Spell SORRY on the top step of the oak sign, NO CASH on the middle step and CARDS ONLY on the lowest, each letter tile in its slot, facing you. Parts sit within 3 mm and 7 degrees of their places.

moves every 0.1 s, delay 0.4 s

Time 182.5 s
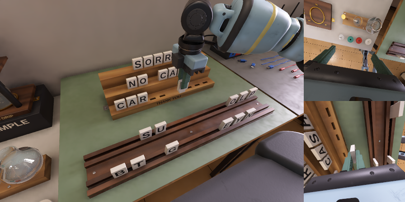C546 R521577347500600500538500408011e590533322 L383543259500600500592500539110e373500183 E476546

R487514503
R495508501
hold
hold
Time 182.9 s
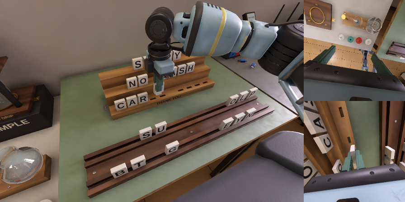C546 R502584351500600500538500408011e574535327 L383543259500600500592500539110e373500183 E476546

R501505500
R501510500
R500513500
R500513500
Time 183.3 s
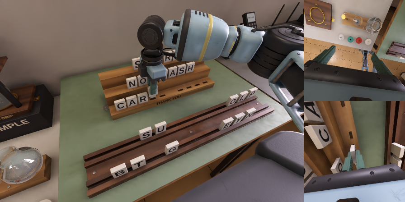C546 R500587351500600500538500408011e573537327 L383543259500600500592500539110e373500183 E476546

R500509500
hold
hold
hold
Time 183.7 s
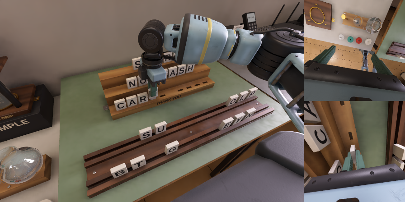C546 R500592351500600500538500408011e573539327 L383543259500600500592500539110e373500183 E476546

R500501500500500500513
hold
hold
hold
hold
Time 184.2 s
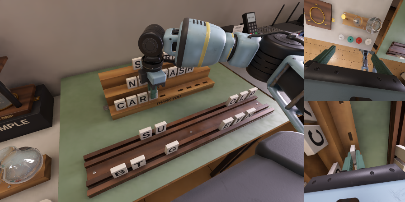C546 R500593352500600500538500408011e573539327 L383543259500600500592500539110e373500183 E476546

hold
R500484500e499489500
R500469496
R497467480
R495476463
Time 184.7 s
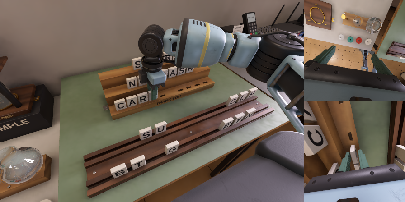C546 R500593351500600500538500408024e573540327 L383543259500600500592500539110e373500183 E476546

R493486454
R493494450e497495500
R493501449e495494500
R493506450
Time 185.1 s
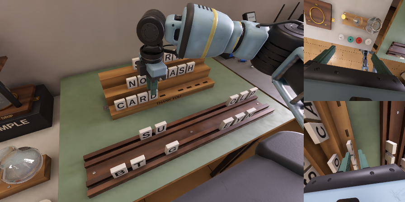C546 R499581343499600501538501408024e574533326 L383543259500600500592500539110e373500183 E476546

R494510455
R495514464
R496514477
R498513487
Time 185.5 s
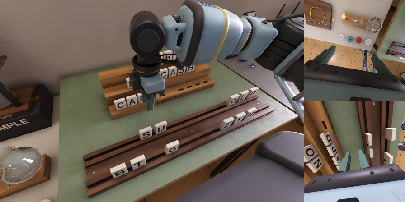C546 R495580321499600501538501408024e572531326 L383543259500600500592500539110e373500183 E476546

R499508495
R500503499
R500500500
hold
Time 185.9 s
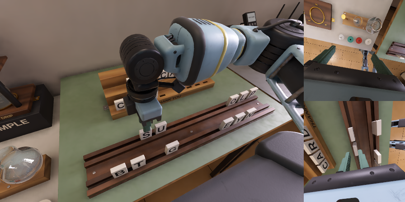C546 R493586310500600501538501408024e569534327 L383543259500600500592500539110e373500183 E476546

R500501500
R500510500
R500520500
R500520500
R500514500500500500476
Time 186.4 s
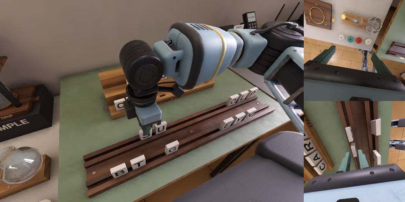C546 R493587310500600501538501408024e569534327 L383543259500600500592500539110e373500183 E476546

R500507500
R500503500
hold
hold
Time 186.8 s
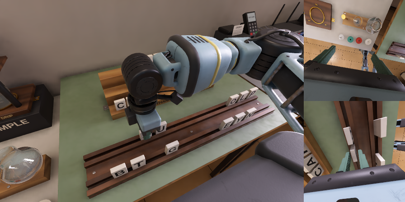C546 R493594310500600501538501408024e568539327 L383543259500600500592500539110e373500183 E476546

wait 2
R500485501
R501469501e502481499
R503457502e504475498
R508455504e509477497
R520467514e521484495
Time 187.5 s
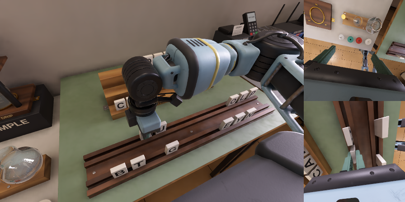C546 R493595310500600501538501408011e569538327 L383543259500600500592500539110e373500183 E476546

R531483525
R534497534
R530505539
R522508543
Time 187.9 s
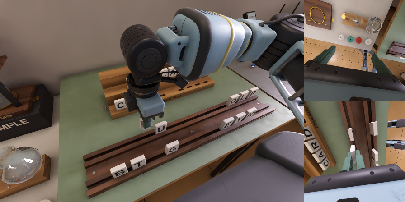C546 R496576311499600501538501408011e574528326 L383543259500600500592500539110e373499183 E476546

R515510546
R507512548
R500514548e492504503
R495516541
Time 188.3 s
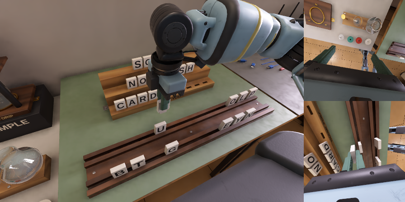C546 R510576326499600500538500408011e587532323 L383543259500600500592500539110e373500183 E476546

R492515534
R492514523
R494512513
R497507505
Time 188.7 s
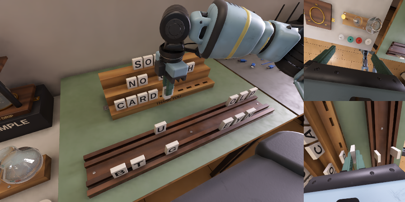C546 R513582347500600500538500408011e585535324 L383543259500600500592500539110e373500183 E476546

hold
R500500500
hold
R500501500
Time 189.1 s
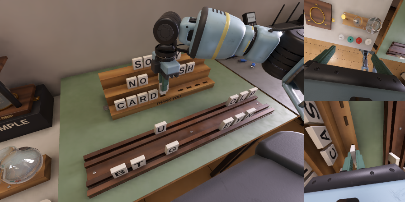C546 R510587356500600500538500408011e581537325 L383543259500600500592500539110e373500183 E476546

R500505500
R500509500
R500513500
R500513500
R500508500
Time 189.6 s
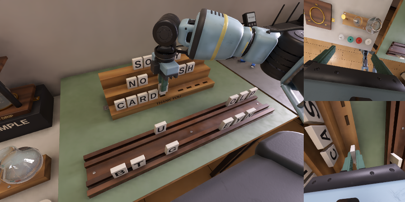C546 R510588356500600500538500408011e581538325 L383543259500600500592500539110e373500183 E476546

hold
hold
R500501500500500500513
hold
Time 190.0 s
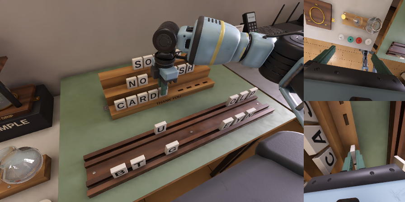C546 R510593356500600500538500408011e581540325 L383543259500600500592500539110e373500183 E476546

hold
hold
hold
hold
R502485500
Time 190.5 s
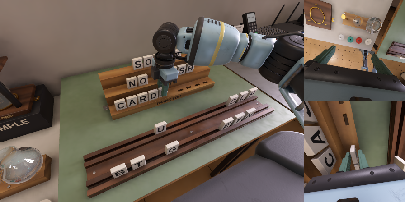C546 R510593356500600500538500408024e581540325 L383543259500600500592500539110e373500183 E476546

R507471499e506483498
R523472496e520485494
R541482494e537495488
R550490493e543498484
R552494493
R551497493
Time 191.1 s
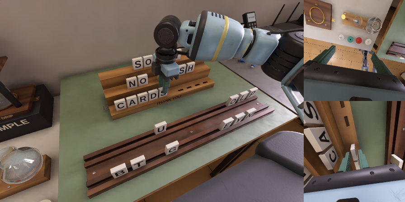C546 R513585355499600501538501408024e586535324 L383543259500600500592500539110e373500183 E476546

R551498492
R551500492
R551502493
R551504493
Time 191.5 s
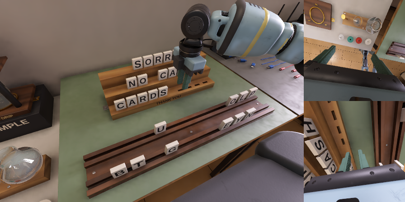C546 R534581352499600501538501408024e605535315 L383543259500600500592500539110e373500183 E476546

R550505493
R545507494
R537509495
R525510496
